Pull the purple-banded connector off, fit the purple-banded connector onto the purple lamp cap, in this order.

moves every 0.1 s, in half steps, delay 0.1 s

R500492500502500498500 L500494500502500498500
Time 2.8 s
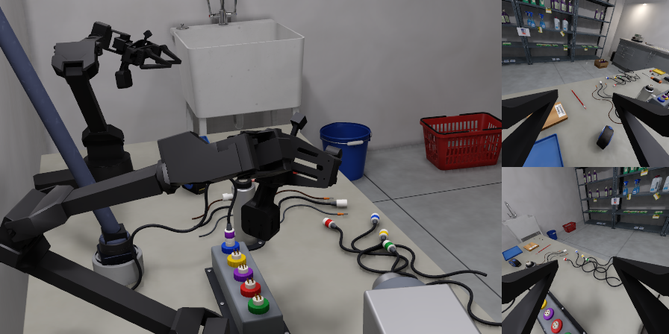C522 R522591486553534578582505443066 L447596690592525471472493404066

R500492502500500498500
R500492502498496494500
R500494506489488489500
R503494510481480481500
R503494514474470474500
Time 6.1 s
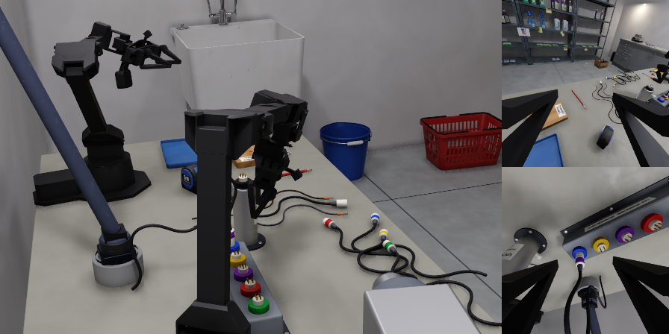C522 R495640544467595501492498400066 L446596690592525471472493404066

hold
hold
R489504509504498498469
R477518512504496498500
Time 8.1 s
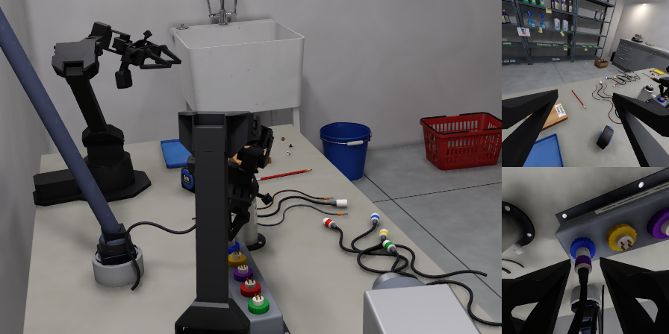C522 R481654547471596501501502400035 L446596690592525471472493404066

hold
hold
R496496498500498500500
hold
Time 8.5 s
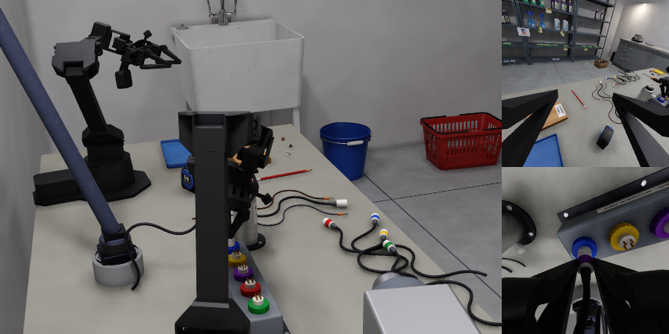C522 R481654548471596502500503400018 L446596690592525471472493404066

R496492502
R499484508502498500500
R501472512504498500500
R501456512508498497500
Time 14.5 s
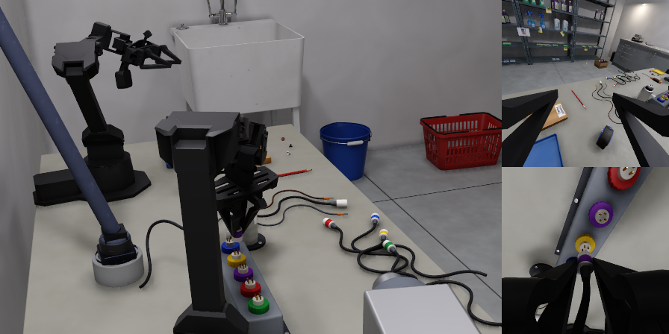C522 R486646534486597518428503430018 L446596690592525471472493404066

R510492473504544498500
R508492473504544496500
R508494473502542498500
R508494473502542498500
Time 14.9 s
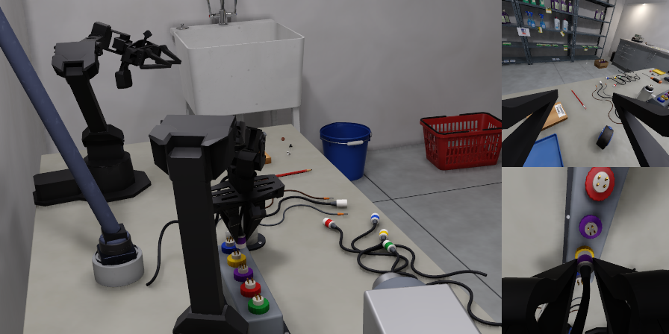C522 R488647529492598520412502452018 L446596690592525471472493404066

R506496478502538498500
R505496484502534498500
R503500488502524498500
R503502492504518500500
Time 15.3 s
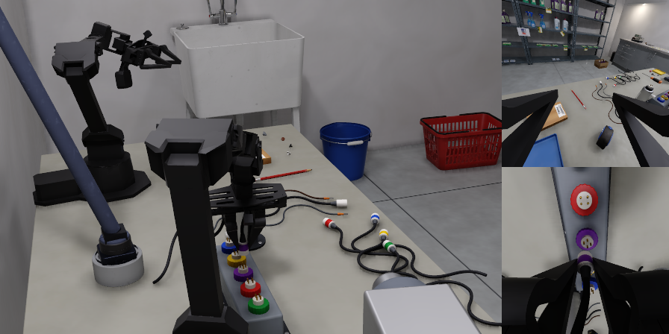C522 R489648525497598519403502474018 L446596690592525471472493404066

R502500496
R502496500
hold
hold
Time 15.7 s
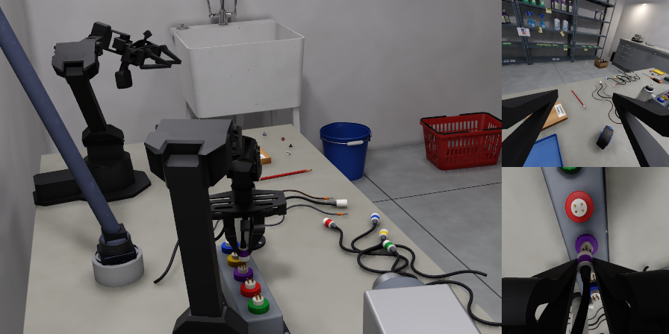C522 R489650524498598519402502481018 L446596690592525471472493404066

hold
R498490500
R496492496
hold
R496490498504500498500
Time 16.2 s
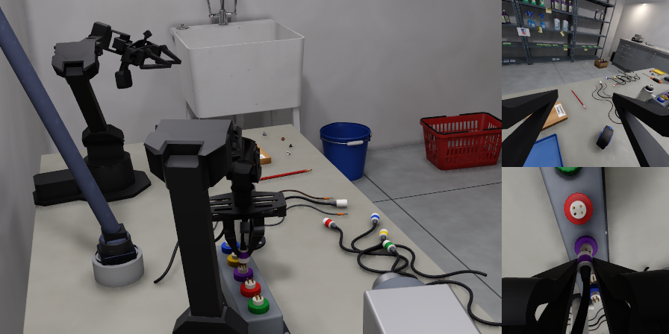C522 R489651523498598519402502482018 L446596690592525471472493404066

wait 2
R498488502
hold
R498496502
R496508502502500500500
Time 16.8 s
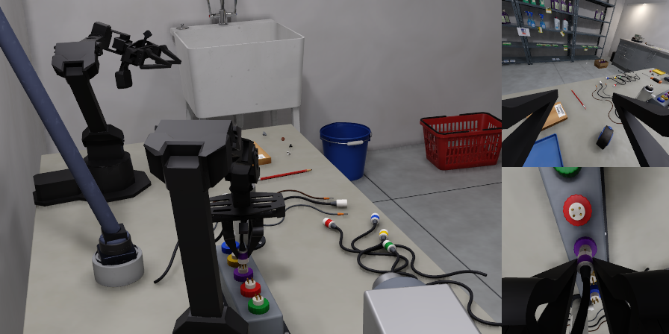C522 R489651523499598519402502482018 L446596690592525471472493404066

R496510502
R496508502
hold
hold
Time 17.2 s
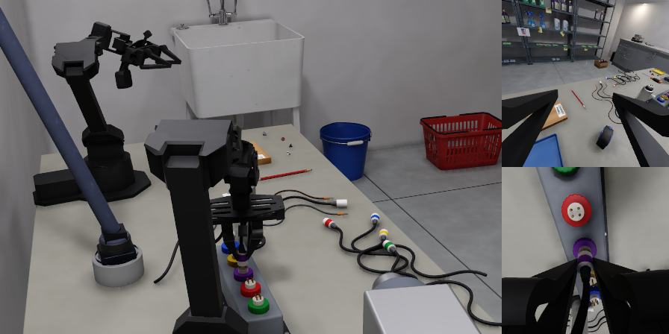C522 R489652523499598519402503482018 L446596690592525471472493404066

R498508500498498500500
R498514496496498500500
R495524490494498500500
R495532484492498501500
R494538478488498501500
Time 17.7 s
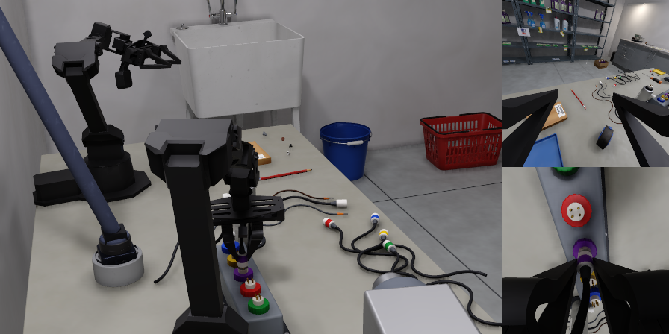C522 R489653523499598519402502482018 L446596690592525471472493404066

R494540474486498501500
R494536472
R494530476488498501500
R495504492498500500500
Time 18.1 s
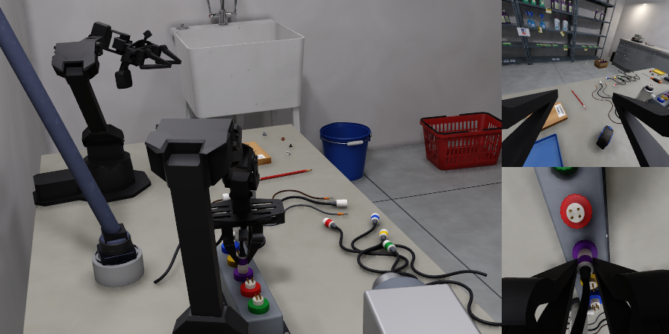C522 R489654523499598519402503482018 L446596690592525471472493404066

R497480510508500499500
R497472514510500499500
R497474514
R498488504504500500500
R498504496498500500500
R498508494
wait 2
R498500500500500500540
R499490508502498500540
R501484510504498500540
R501476512506498500537
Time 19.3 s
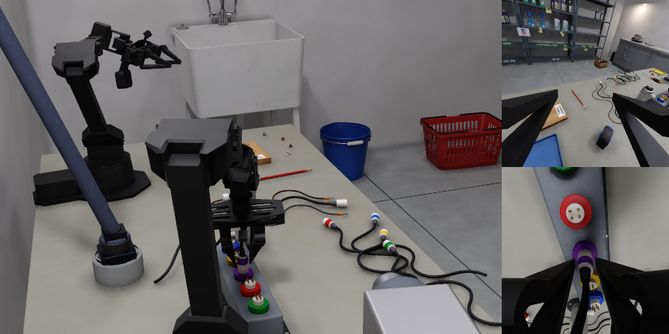C522 R489654522499598519402503482029 L446596690592525471472493404066

R502464506508500499500
R503454492508502499500
R508436465506510500500
R510424441504518500500
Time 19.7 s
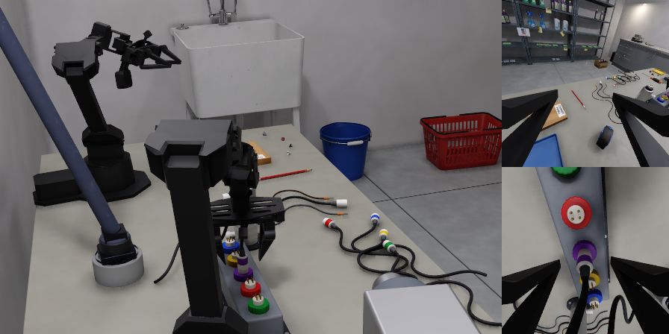C522 R489652522499598519402503481065 L446596690592525471472493404066

R513418421502526500500
R514418409502528500500
R513422399502528500500
R511430397502528500500
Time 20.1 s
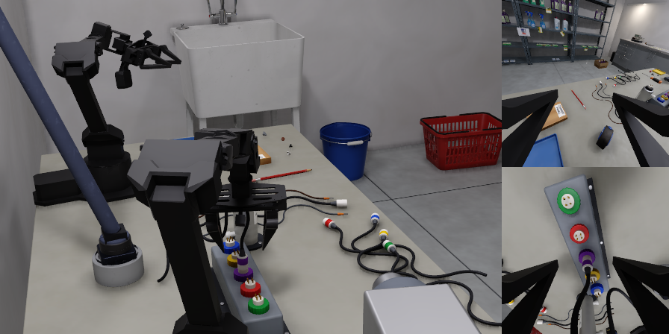C522 R490640511501598520400503493066 L446596690592525471472493404066

R510442409500524498500
R509454427500520498500
R507470453
R506482476502506500500
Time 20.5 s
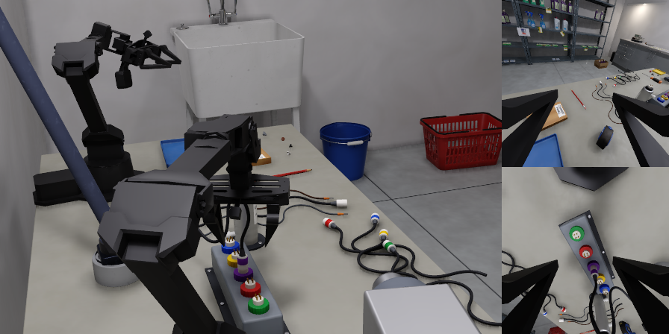C522 R491631496504598519400503507066 L446596690592525471472493404066

hold
R502494498
hold
hold
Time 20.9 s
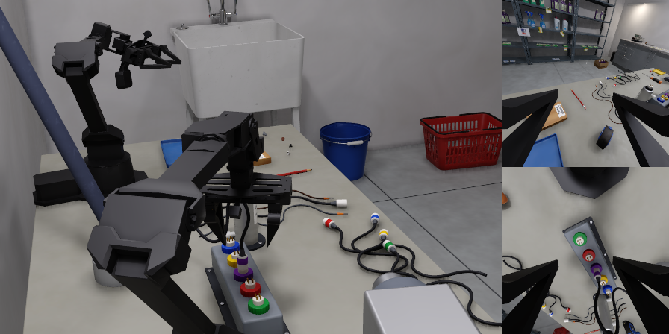C522 R492629493505598519400503509066 L446596690592525471472493404066

hold
hold
hold
hold
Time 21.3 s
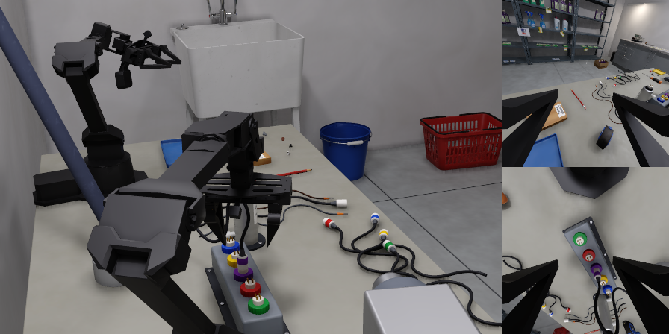C522 R492629493505598519400503509066 L446596690592525471472493404066

hold
hold
hold
hold
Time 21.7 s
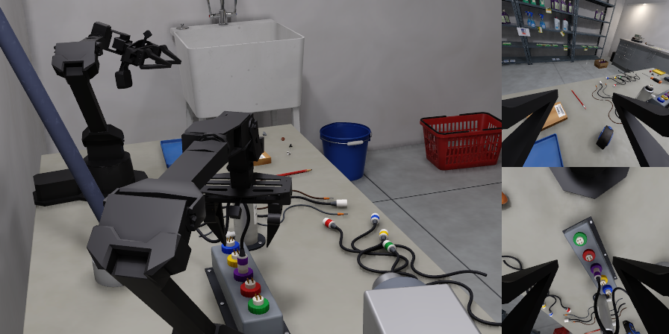C522 R492629493505598519400503509066 L446596690592525471472493404066

done
